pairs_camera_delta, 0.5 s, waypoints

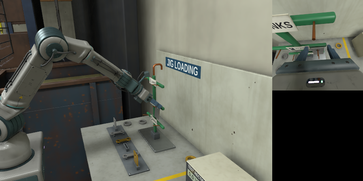R 100 67 1084, 73 55 42, 33 26 -91, 66. Base. Camera 639, -5 -95 -30

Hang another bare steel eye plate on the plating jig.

position x=-69 y=-8 z=-10 rotation rx=+0.1 ry=+0.3 rz=+0.5 grip=+4 | base forward=+0 left=+0 turn_left=+0.0
